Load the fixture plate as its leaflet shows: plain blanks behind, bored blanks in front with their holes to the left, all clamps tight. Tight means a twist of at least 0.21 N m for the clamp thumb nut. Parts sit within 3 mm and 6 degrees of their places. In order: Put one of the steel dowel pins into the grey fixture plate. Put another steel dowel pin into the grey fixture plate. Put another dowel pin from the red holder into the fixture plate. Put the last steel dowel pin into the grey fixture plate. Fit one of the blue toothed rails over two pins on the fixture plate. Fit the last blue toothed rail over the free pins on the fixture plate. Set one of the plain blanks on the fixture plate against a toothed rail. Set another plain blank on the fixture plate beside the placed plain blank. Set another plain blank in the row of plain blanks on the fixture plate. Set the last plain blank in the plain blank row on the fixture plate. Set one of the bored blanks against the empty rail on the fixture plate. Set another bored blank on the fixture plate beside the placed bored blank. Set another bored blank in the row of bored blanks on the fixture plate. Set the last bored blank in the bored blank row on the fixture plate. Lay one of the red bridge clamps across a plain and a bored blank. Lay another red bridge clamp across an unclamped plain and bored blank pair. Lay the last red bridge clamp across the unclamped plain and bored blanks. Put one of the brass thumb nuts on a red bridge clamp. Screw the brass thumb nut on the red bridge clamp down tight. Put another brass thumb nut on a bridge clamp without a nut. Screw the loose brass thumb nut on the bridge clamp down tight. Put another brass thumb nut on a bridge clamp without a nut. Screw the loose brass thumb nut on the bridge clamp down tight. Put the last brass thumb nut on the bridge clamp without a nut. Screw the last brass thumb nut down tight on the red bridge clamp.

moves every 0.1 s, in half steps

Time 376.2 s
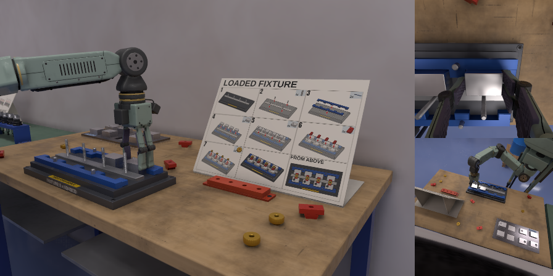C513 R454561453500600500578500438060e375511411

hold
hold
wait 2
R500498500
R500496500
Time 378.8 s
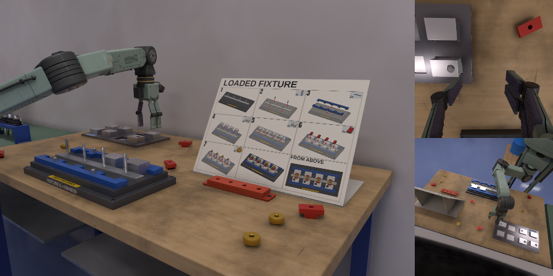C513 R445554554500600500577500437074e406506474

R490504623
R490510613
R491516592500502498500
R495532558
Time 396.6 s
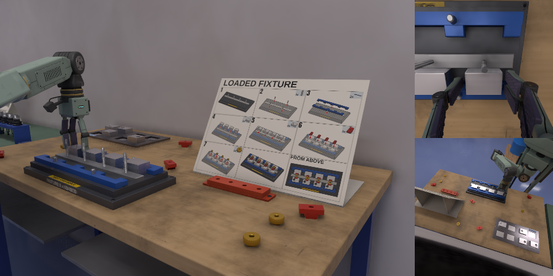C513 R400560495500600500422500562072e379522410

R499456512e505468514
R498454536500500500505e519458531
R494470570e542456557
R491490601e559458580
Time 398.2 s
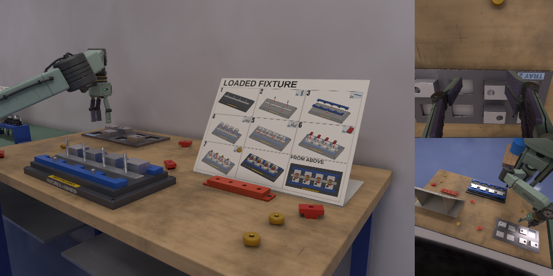C513 R393554582499600499423500563074e405506494

R490504621
R489504625502502499500
R491506627
R493508619
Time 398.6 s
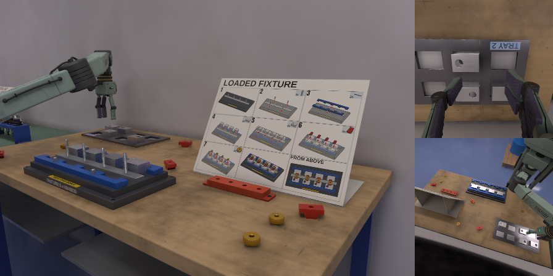C513 R391554612499600499423500564074e397508520

R491512609
R494526579
R497546547
R503546521
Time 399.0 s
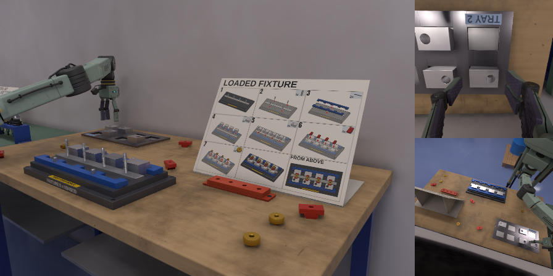C513 R389561626500600499423500564074e386513537

R505526505
hold
hold
hold
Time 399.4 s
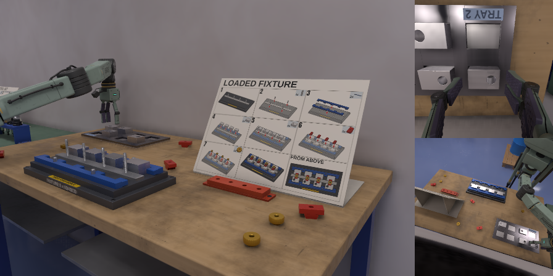C513 R389563626500600500423500564074e387515537

R502514500
R501526502
R501528502
R502522500500500500489
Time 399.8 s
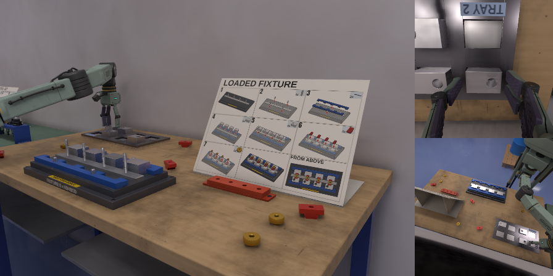C513 R390567627500600500423500564074e387517537

R500514500
R500508500
hold
hold
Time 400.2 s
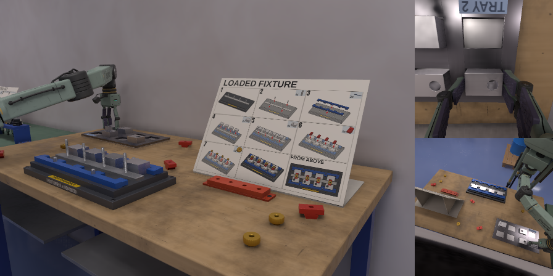C513 R390569627500600500423500564063e388518537

R500500500500500500460
R500500500500500500460
R500500500500500500460
R500500500500500500490
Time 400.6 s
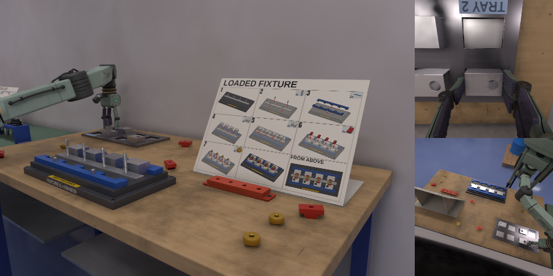C513 R390569627500600500423500564060e388518537

R500498500500500500490
R500486500500500500490
R500470500
R500448500
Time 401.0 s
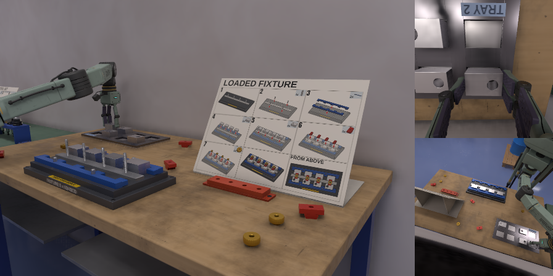C513 R390566627500600500423500564059e387517537

R500438500
R498458500
hold
R500500500
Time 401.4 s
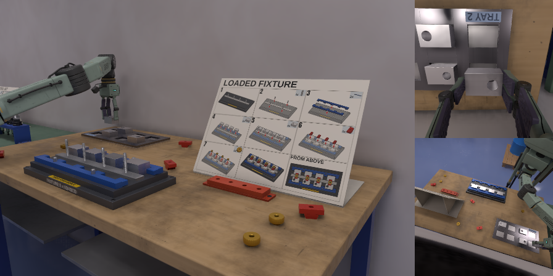C513 R390558627500600500423500564059e385513538

hold
R501498494
R501494459
R500488420
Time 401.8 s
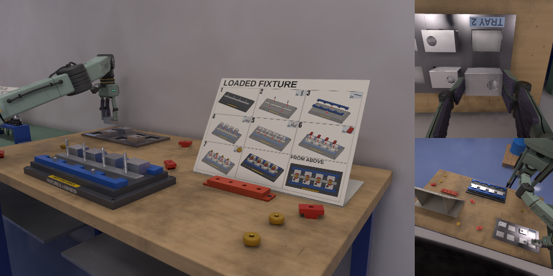C513 R390558624500600500423500564059e388512535

R502484387e568470386
R500482375e559470380
R500482369e549474376
R500482369e539480378
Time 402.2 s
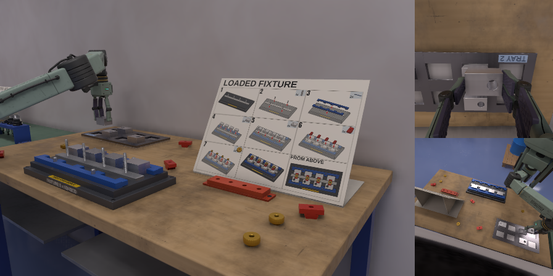C513 R390554595501600501423500564059e401506509

R500482367e530482373
R502482369497498503500e518486377
R500482367
R500482369
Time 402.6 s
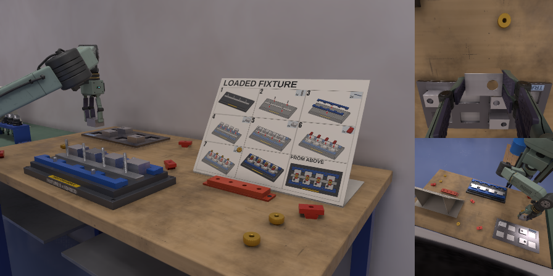C513 R390550567500600501422500563059e405503482

R500484367
R500484369
R500482367
R500482367
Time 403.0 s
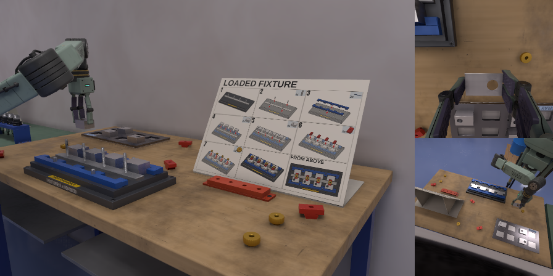C513 R390547543500600501422499563059e403505455

R499484370498498501500e461522378
R500484367e451528376
R500482367e428510376
R500482367e408502374
